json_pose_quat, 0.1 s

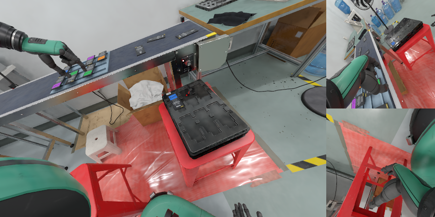R 316 -164 330, 92 38 10, 5 14 -99, 96, tips 15 -12 123, 21 106 124, 4 106 125, -13 107 122, -28 104 102. L 470 558 816, 8 6 -99, -65 76 -1, 34, tips 15 -13 124, 15 -80 125, 6 -43 74, -10 -41 66, -21 -39 59. Base. Head 28 26. Camera 295 40 982, 47 42 -78, 41 -88 -24
{"right": {"position": [0.316, -0.164, 0.330], "rotation": [0.638, -0.537, 0.404, -0.377], "gripper": 0.096, "thumb": [0.015, -0.012, 0.123], "index": [0.021, 0.106, 0.124], "middle": [0.004, 0.106, 0.125], "ring": [-0.013, 0.107, 0.122], "little": [-0.028, 0.104, 0.102]}, "left": {"position": [0.470, 0.558, 0.816], "rotation": [0.049, -0.348, 0.936, 0.013], "gripper": 0.034, "thumb": [0.015, -0.013, 0.124], "index": [0.015, -0.080, 0.125], "middle": [0.006, -0.043, 0.074], "ring": [-0.010, -0.041, 0.066], "little": [-0.021, -0.039, 0.059]}, "base": [0.000, 0.000, 0.000], "head": [0.489, 0.452]}

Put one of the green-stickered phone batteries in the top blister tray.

{"right": {"position": [0.315, -0.164, 0.330]}, "left": {"position": [0.452, 0.618, 0.814], "rotation": [0.061, -0.343, 0.937, 0.027], "middle": [0.006, -0.043, 0.073], "little": [-0.022, -0.039, 0.058]}}
